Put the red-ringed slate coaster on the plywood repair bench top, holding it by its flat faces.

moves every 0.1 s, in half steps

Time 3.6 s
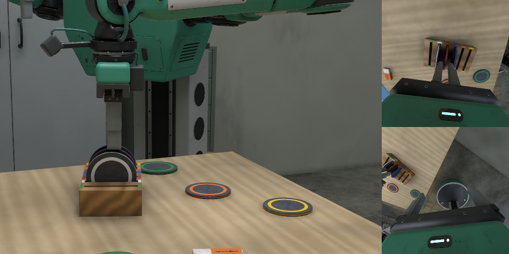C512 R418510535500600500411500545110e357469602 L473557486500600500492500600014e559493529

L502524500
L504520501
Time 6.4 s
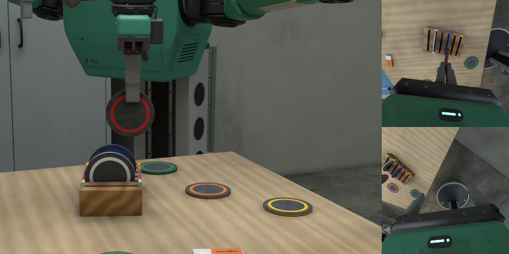C512 R418510535500600500411500545110e357469602 L482539493499600507488493599004e567488533

L579508563532488504500e547512522
L577510561534488505500
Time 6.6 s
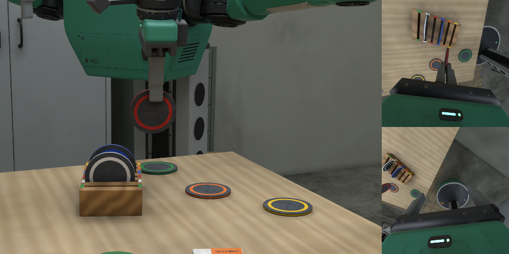C512 R418510535500600500411500545110e357469602 L490540500497598518484481597004e575489537

L573516560534486505500
L570520557533486507500
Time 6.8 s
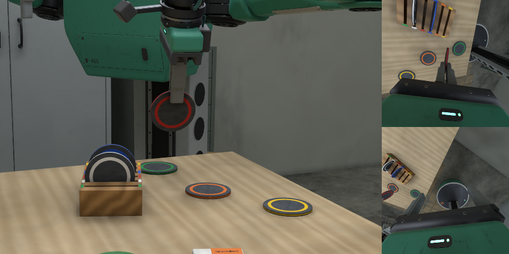C512 R418510535500600500411500545110e357469603 L498541506493595530479469593004e582492541

L564524554533488507500
L559528549531488508500
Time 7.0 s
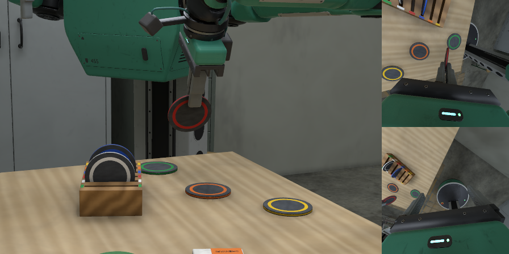C512 R418510535500600500411500545110e357469603 L505544512489590541476457587004e589495546

L552532543531486508500
L547534540531486510500
